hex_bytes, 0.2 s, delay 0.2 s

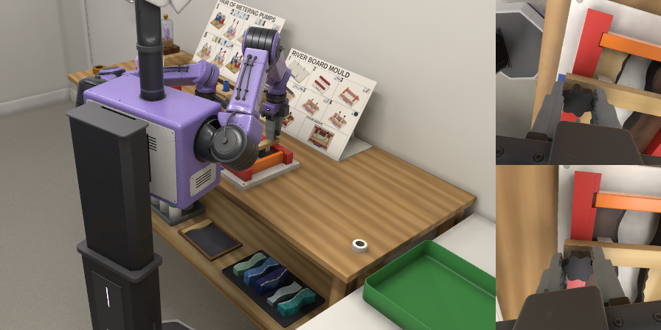R 120 861 1664, 0 100 0, -57 0 -82, 34. L -111 861 1655, 0 100 0, 73 0 68, 34. Base. Camera 958, 2 51 86, 100 -4 0

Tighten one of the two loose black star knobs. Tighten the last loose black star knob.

8028067FF8058017CC8908068038037FE8027D3890800800800
